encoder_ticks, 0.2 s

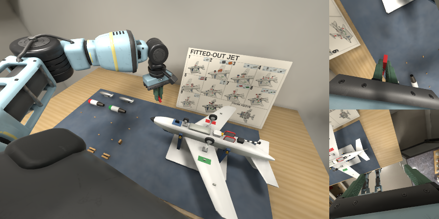R joints 151 57 -86 105 -63 114 -125, 421 -304 364, 0 0 -100, 0 -100 0, 110. L joints 125 45 -100 88 95 -85 -77, 567 277 112, 0 0 -100, -87 49 0, 9. Torso joints 389. Base. Head 29 46. Camera 191 38 493, 61 33 -72, 48 -88 0
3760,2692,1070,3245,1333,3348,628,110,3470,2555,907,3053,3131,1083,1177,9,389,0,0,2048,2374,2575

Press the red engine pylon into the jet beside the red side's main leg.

3763,2692,1071,3243,1334,3350,628,110,3502,2493,917,3073,3157,1062,1377,0,388,0,0,2048,2373,2573
